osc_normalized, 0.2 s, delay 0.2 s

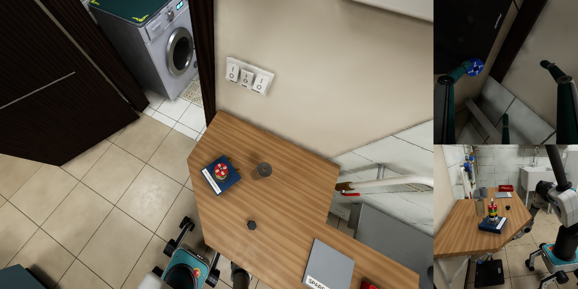R 789 -278 125, 86 -6 -50, 50 -4 86, 175, tips 0 -96 200, 83 48 199, -83 48 200. Base. Camera 482 22 1460, 31 18 -93, 48 -88 -1

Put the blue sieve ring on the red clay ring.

[0.013, -0.025, 0.045, -0.006, -0.003, 0.000, -1.00, 0.000, 0.000, 0.000, 0.000, 0.000, 0.000, 0.000, 0.000, 0.000, 0.000, 0.000, 0.000]
